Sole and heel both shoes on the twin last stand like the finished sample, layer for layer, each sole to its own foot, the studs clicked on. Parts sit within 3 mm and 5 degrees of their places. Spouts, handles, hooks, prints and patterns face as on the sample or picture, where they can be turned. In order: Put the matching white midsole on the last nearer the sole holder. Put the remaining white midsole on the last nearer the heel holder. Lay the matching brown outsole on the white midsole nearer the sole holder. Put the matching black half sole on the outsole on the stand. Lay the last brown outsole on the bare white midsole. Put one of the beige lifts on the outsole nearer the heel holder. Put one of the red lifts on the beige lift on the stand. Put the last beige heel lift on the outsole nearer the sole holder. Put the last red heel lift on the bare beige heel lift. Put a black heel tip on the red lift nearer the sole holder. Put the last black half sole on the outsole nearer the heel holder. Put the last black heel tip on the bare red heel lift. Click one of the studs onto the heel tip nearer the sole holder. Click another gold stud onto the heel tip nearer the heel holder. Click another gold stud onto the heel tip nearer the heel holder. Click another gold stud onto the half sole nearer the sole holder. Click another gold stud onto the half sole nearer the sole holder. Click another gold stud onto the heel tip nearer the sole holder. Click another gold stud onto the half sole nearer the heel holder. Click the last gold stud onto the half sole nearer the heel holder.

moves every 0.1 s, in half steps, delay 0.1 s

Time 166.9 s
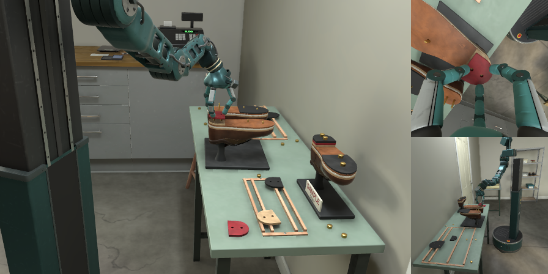C523 R518614578500600500401500487044t500470652i526515653m473516652e479559513

R500520500
R498518500t500508497m511493496
R500512500t500504498i493496497m507496497
Rt500497500i501501499m499500499
Rt500492500i507504500m494504500
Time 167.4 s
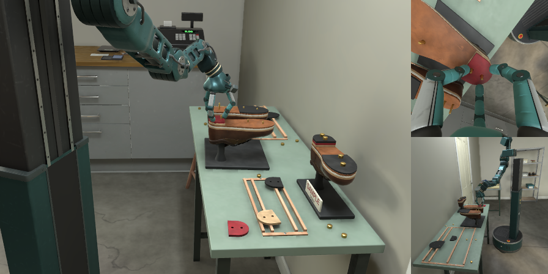C523 R518618578501600500401501487045t500470652i526515653m473516652e479559513

Rt500491500i508505500m493504500
Rt500493500
Rt500497500i503502500
hold
R500488498
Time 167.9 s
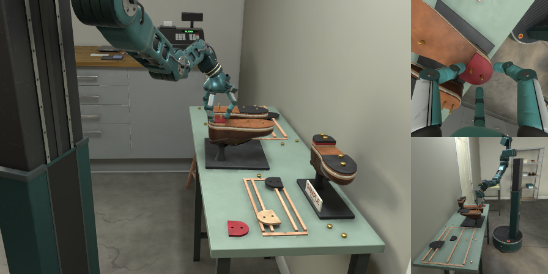C523 R518618578501600500401501487062t500461652i534520652m467519652e479559513

R500478500
R500482500
hold
hold
hold
R500496500
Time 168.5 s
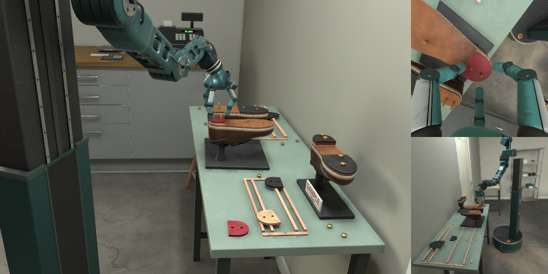C523 R518615578501600500401501487062t500461652i534520652m466520652e479559513

R500482500e500482500
R500464500e500466500
R500454500e500458500
R498456498e500460500
R498464500e500458500
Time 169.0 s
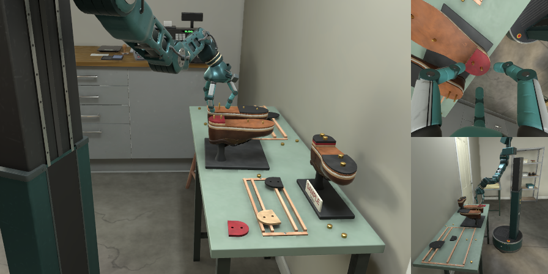C523 R518608578501600500401501487062t500461652i534520652m466520652e479554513

R500480500e500472500
hold
hold
R500500500
hold
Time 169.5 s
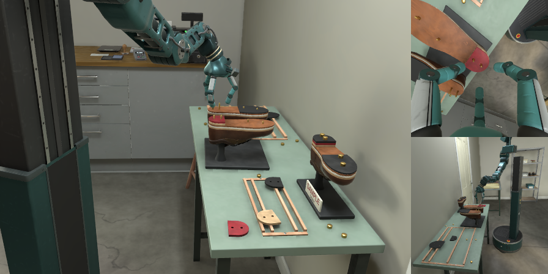C523 R518604578501600500401501487062t500461652i534520652m466520652e479548513

hold
R504500487
R512502467
R520510441500498500500
R528516418
R534524404500498500500
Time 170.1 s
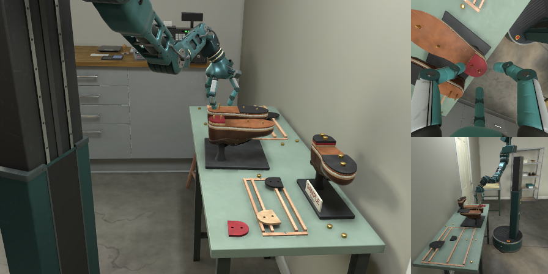C523 R520605572501600500401501487062t500461652i534520652m466520652e479555507

R535528402500498500500
R535534402500498502500
R537538403500498502500
R536542407498498500500
R536546407498498500500
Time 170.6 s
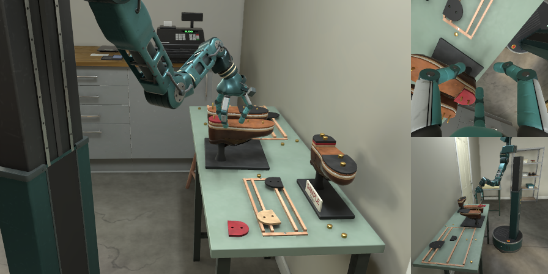C523 R529613546500600501401500485062t500461652i534520652m466520652e480572487

R536546409
R536548409500498500500
R535550411
R535550411
R533552410
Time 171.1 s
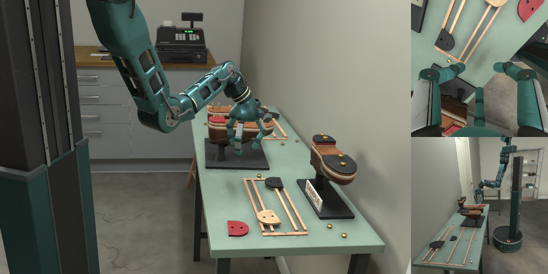C523 R539626522500600500401500483062t500461652i534520652m466520652e479581470

R533552410500498500500
R533552410
R535552411
R535550413
R532548416498498500500
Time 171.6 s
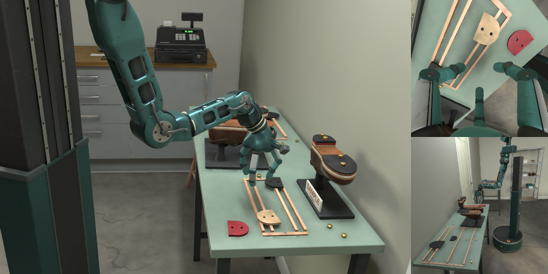C523 R548639498500600501402500482062t500461652i534520652m466520652e476585458

R526540431
R519530450500498498500
R511516471
hold
hold
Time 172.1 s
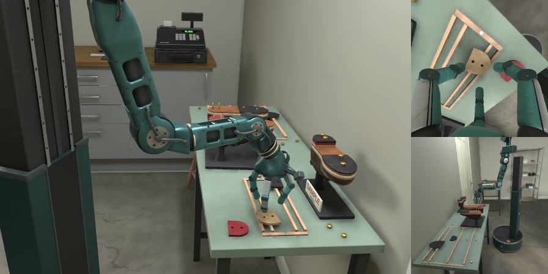C523 R554649482500600501402500481062t500461652i534520652m466520652e476585453

hold
R500512500
R502526500
R502536500
R500538500
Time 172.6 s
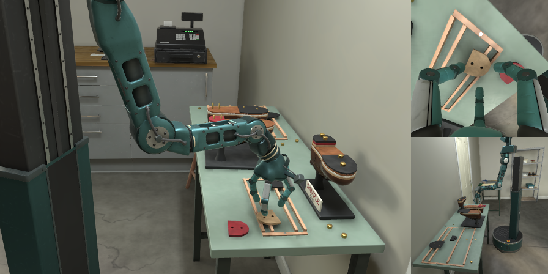C523 R554651482500600500402500481062t500461652i534520652m466520652e477585453

R500532500498500500500
R500524500
R500512502
hold
hold
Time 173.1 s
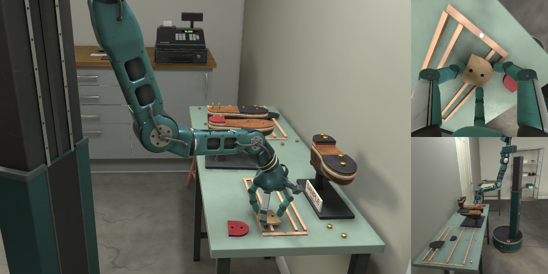C523 R554659482500600500402500481062t500461652i534520652m466520652e478585454

Rt500502500i498499500m502499500
Rt500508500i493496500m507496500
Rt500511500i490494500m510494500
Rt500511500i490494500m510494500
Rt500501500i498499500m501499500
Rt500503499i493496498m506497498
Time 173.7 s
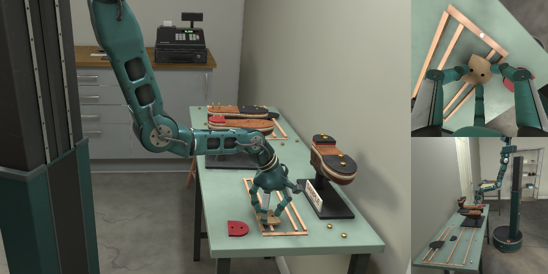C523 R554658482500600500402500481045t500471652i527516653m473515653e478585454

Rt500506497i489494495m510494496
Rt500508497i488493495m511494496
hold
R500498500
R500492500
R502482500
R502476500
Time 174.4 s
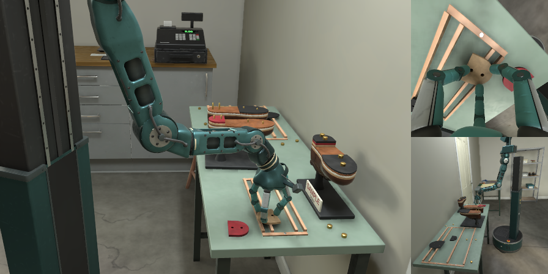C523 R554658482500600500402500481044t500470652i527516653m473515652e478585454

R500472500
R500468500
R500470500
R500476500
R500486500
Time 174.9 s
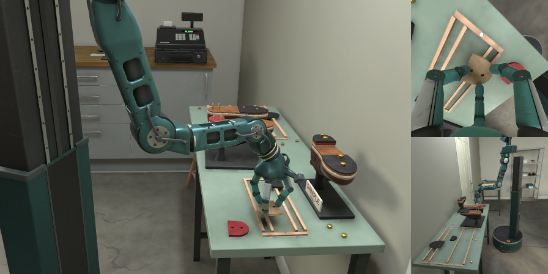C523 R554650482500600500402500481044t500470652i527516653m473515652e477585453

hold
hold
hold
R500488498500508500500
R500474498500514500500
R505458497500522500500
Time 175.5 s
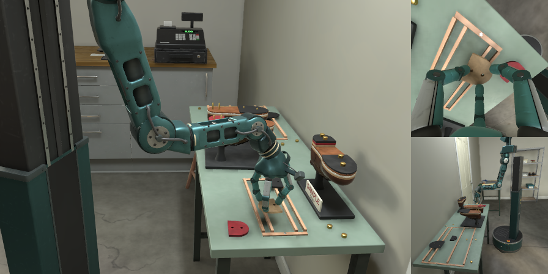C523 R554648482500600500401500483044t500470652i527516653m473515652e476585453

R507444495500528500500
R512434492500532500500
R514430488500534500500
R517428485500536500500
R517426485500536502500
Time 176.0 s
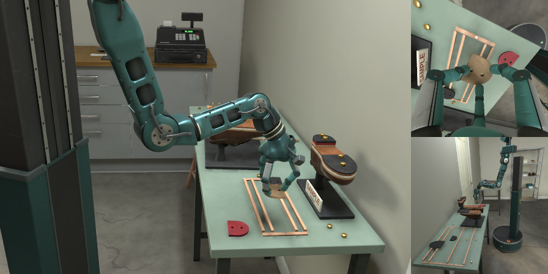C523 R556635481500600500400500505044t500470652i527516653m473515652e479584455

R519424485500534502500
R519426485500534500500
R519430485500534500500
R516434487500530502500
R512446490498524502500
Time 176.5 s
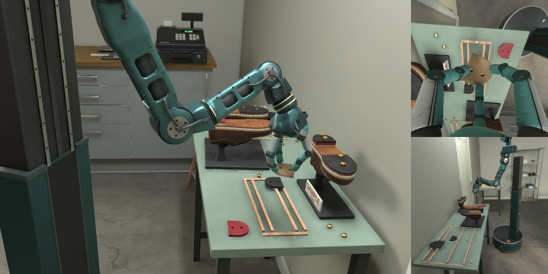C523 R561614476500600501408500540044t500470652i527516653m473515652e488581458

R509464493498516500500
R505482497500508500500
hold
hold
hold
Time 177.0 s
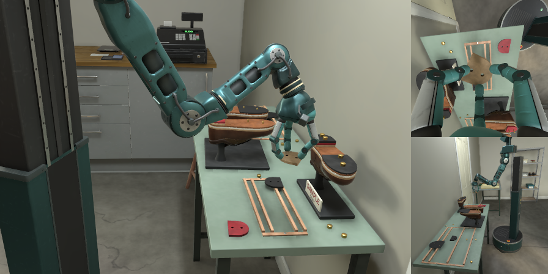C523 R563605475500600501414500551044t500470652i527516653m473515652e494578460

B498500503
B490500510
B479500522
R493498503 B468499534
R489496506 B458498546
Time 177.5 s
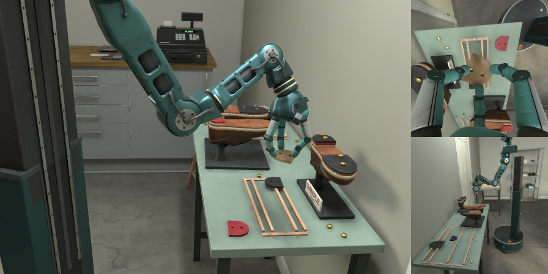C523 R558606481499600501412499548044t500470652i527516653m473515652e490578463

B449497555
R493496503 B442497561
B437496565
B433496570
B431495572
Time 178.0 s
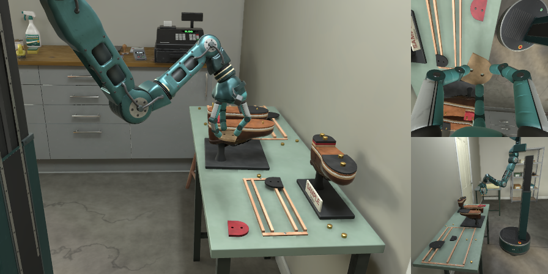C523 R524606510500600500405500530044t500470652i527516653m473515652e459578479

R496498499 B431496571
B433496570
B438496566
B444496560
R507502497 B451497551
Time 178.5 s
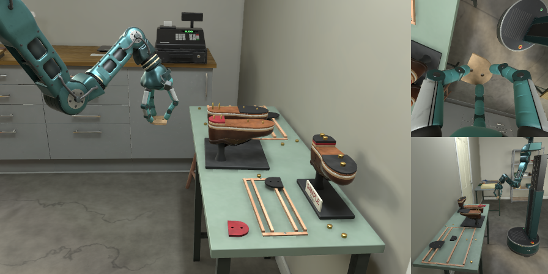C523 R464605538500600500400500502044t500470652i527516653m473515652e416578490

B459498541
B469499531
R506502499 B480499520
B492499510
R508502499 B502499507
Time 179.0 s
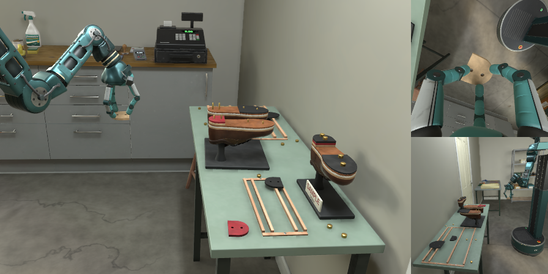C523 R437605544500600500401500490044t500470652i527516653m473515652e391578491

B510499515
B516500529
R502502502 B523500543
R497500504 B529501553
B535501562
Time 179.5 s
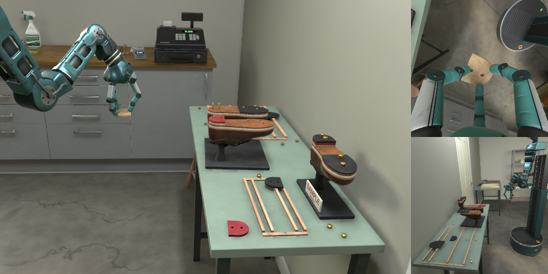C523 R437605553500600501402500482044t500470652i527516653m473515652e394578495

R501502504 B539502571
B543503577
B546504582
B548504584
B548504584
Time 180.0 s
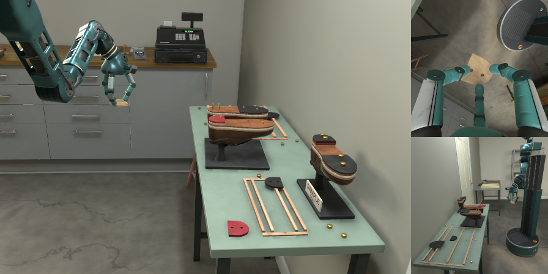C523 R427605581500600500410500457044t500470652i527516653m473515652e400578513

R498500502 B548504583
B546504579
B543504575
B540504568
B535503558
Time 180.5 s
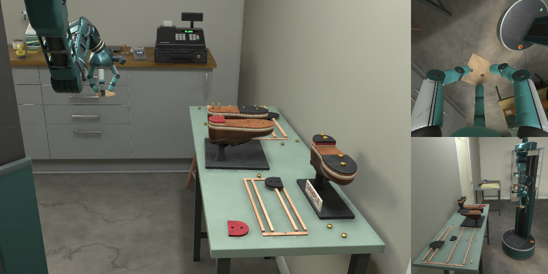C523 R409606606500600500424500435044t500470652i527516653m473515652e401578536

R498498498 B530502547
B523502537
B517502527
R501498496 B510501515
R503498496 B505501502
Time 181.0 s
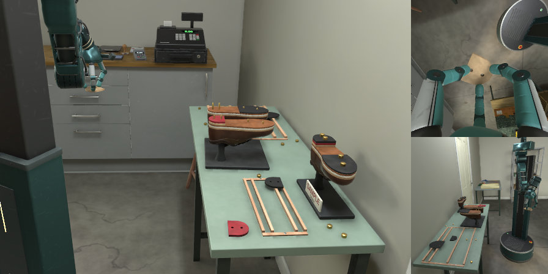C523 R394606620500600500437500423044t500470652i527516653m473515652e399578549

B506501491
B514501479
B523500465
B532500450
R509504510 B539499439
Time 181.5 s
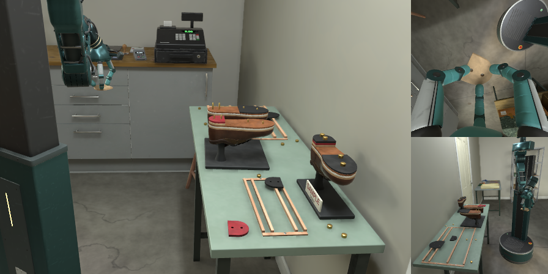C523 R402605624500600501433500425044t500470652i527516653m473515652e404578554

B545498430
B550497421
R503498496 B553496417
B554496416
B555496416
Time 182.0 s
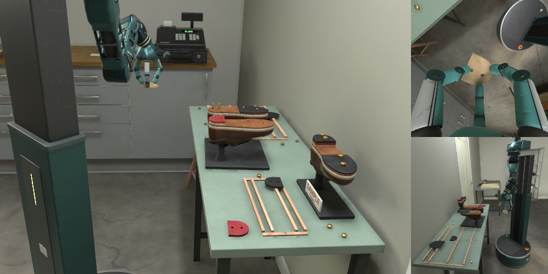C523 R453605642500600500416500446044t500470652i527516653m473515652e431578572

B554495418
B550496423
B546496431
B540497441
B534497450
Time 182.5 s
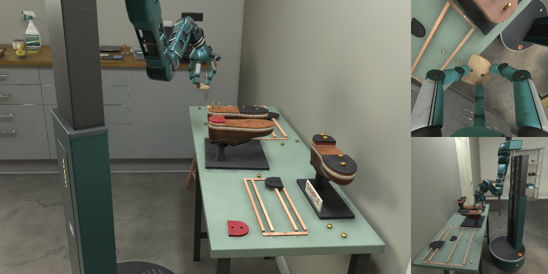C523 R507606645499600500404499471044t500470652i527516653m473515652e467578583

B526498463
R494498499 B517498477
B508499491
R492498501
hold
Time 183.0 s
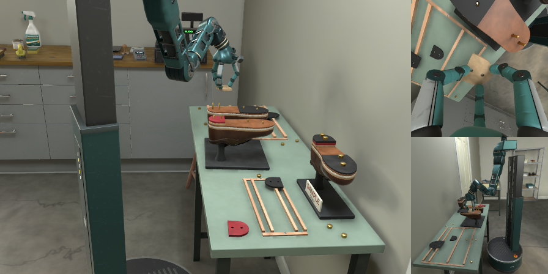C523 R526606642499600500402499481044t500470652i527516653m473515652e484578585

hold
hold
hold
hold
hold
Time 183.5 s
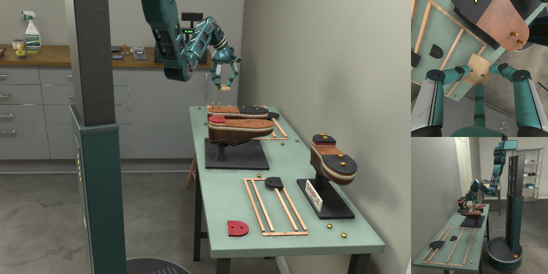C523 R525606642500600500402500480044t500470652i527516653m473515652e483578585

hold
R494488487500504500500 B500500500
R492482472500510500500
R487498445500516500500
R479520421500518500500
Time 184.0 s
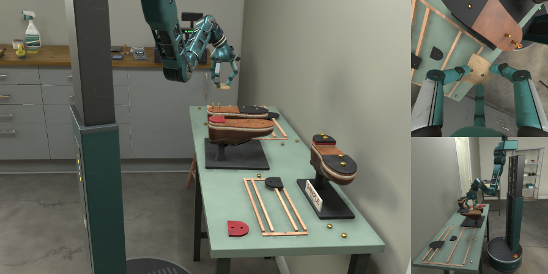C523 R524603639500600501401500485044t500470652i527516653m473515652e483578584

R475528409500520500500
R473526410500520500500
R479520430498518500500
R486514453498512502500
R494506477498506502500
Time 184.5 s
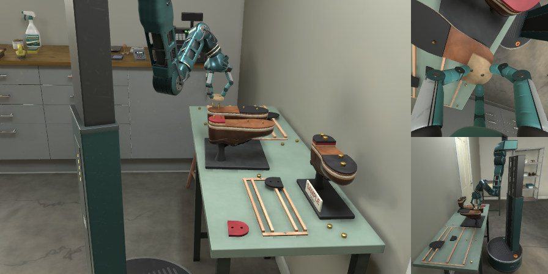C523 R518609618500600501400500502044t500470652i527516653m473515652e476585567

hold
hold
hold
R500508500
R500516500
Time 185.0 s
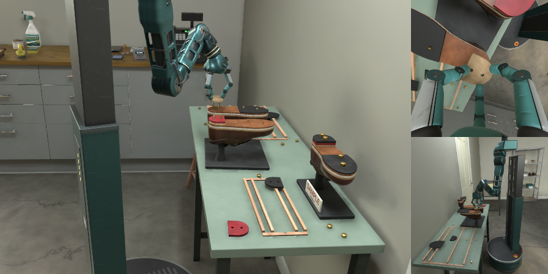C523 R517610616500600500400500503044t500470652i527516653m473515652e475586565

R500520500
R500518500
R500510500
hold
hold
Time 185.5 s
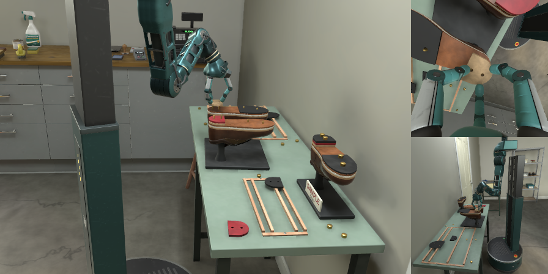C523 R517614616499600500400499503044t500470652i527516653m473515652e474586564

R500506500
R500512500
R500520500
R500522500
R500520500
R498516498
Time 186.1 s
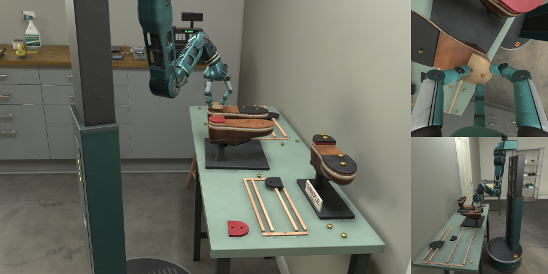C523 R518618616500600500400500503044t500470652i527516653m473515652e473587562

Rt500504499i492496497m507496497
R500504500502500500500t500496500i501500499m499501499
Rt500491501i506504500m494504500
Rt500491500i507504500m492505500
hold
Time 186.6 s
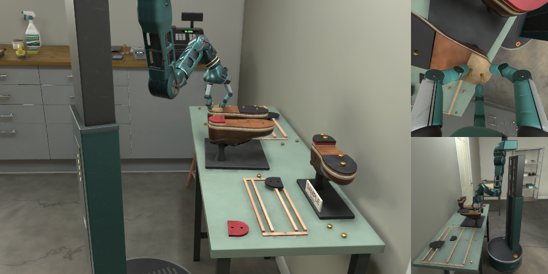C523 R517620616499600501400499503048t500467652i528516652m472516652e473587561

Rt500498500m497502500
R500496500
R500480498500502500500
R506460491500506500500
R522452463500516500500
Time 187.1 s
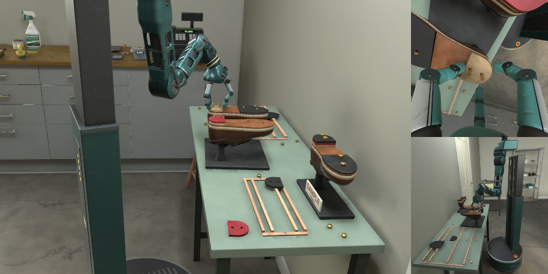C523 R517618616499600501400499504061t500461652i534519653m466520652e473587562

R540454434500526500500
R549466411498532502500
R551478403498534502500
R549486401498536500500
R547492400498538498500
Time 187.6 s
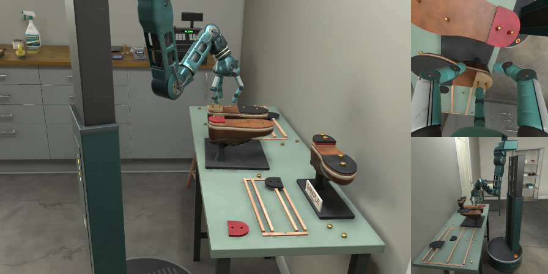C523 R527608598499600501404498527062t500461652i534519653m466520652e476587560

R543500402498540500500
R538504405498540500500
R534508408498538500500
R531510412498538500500
R528512416498538500500
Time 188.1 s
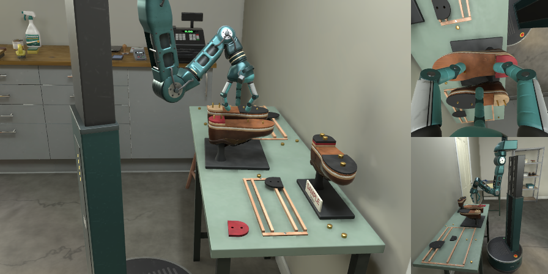C523 R538608573499600501419499558062t500461652i534519653m466520652e477587554

R526512419498540500500
R522514420498540498500
R519518422498538500500
R517520424498538500500
R514520427498538500500
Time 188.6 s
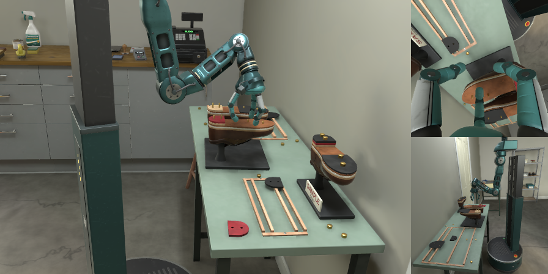C523 R544612551499600501444499583062t500461652i534519653m466520652e479587551

R510520431498540500500
R507522432498540500500
R505522434498538500500
R505524434498538500500
R503524436498538500500
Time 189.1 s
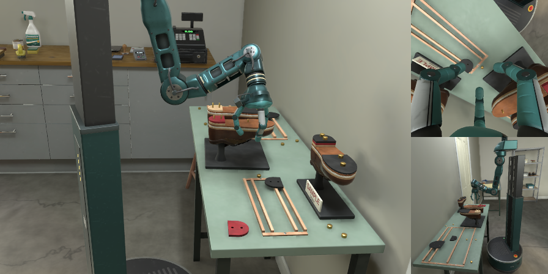C523 R547617533500600501477499597062t500461652i534519653m466520652e483586548

R500524439498538500500
R500526441498538500500
R497526443498538500500
R496526442500540500500
R493526444500540500500
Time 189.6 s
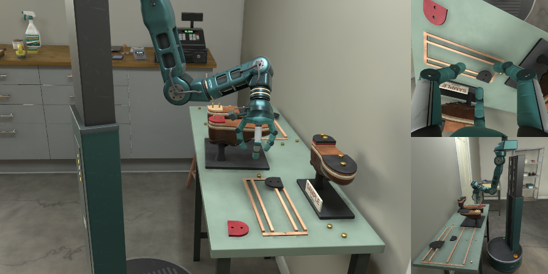C523 R547624516500600500512500599062t500461652i534519653m466520652e487585544

R491528446498538500500
R491528448498538500500
R489530447500538500500
R488530449500538500500
R486530451498538500500
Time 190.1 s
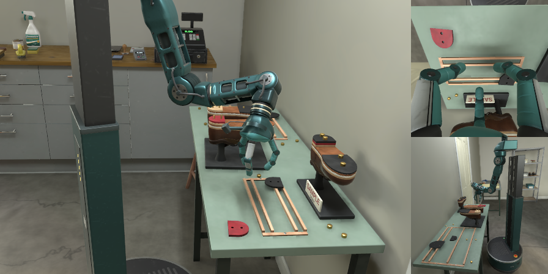C523 R545632502500600501546499589062t500461652i534519653m466520652e491584539

R486528453498538500500
R484528453500538500500
R484530453500540500500
R483532455500540500500
R481530456500538500500
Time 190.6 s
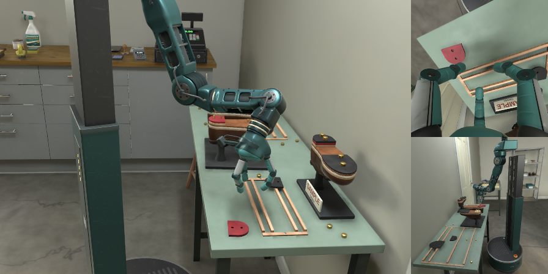C523 R541640489500600500575499567062t500461652i534519653m466520652e496581532

R479530456500538500500
R481530456498538500500
R480530460498536502500
R480528464500534500500
R485522471500528500500
